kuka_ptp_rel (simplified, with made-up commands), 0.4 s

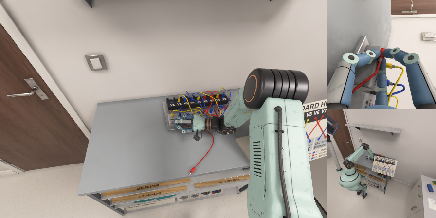R joints 17 48 107 89 77 -130, 501 85 914, 33 91 -26, 58 2 81, 8, tips 0 -12 146, 10 6 146, -11 7 147. Torso joints 274. Base. Camera 52 202 1523, 67 -7 -74, -10 -99 0

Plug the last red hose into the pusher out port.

PTP_REL {A1 -2.45, A2 -6.40, A3 -10.56, A4 -24.03, A5 -1.01, A6 25.68}
GRIP(0.0)
SET_middle({middle_x 1.9, middle_y -0.7, middle_z -1.5})
